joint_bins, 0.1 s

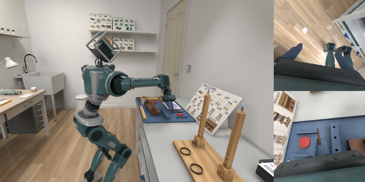R joints 99 41 -118 81 -99 107 152, 472 -393 63, -29 -62 -73, -91 42 0, 12. L joints 98 82 -88 128 97 -97 46, 330 332 134, 0 0 -100, 0 -100 0, 110. Torso joints 319. Base. Camera -455 -1003 514, 63 73 -28, 76 -65 3

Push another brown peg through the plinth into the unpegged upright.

128 128 128 128 128 128 128 0 128 128 128 128 128 128 127 255 128 120 117 128
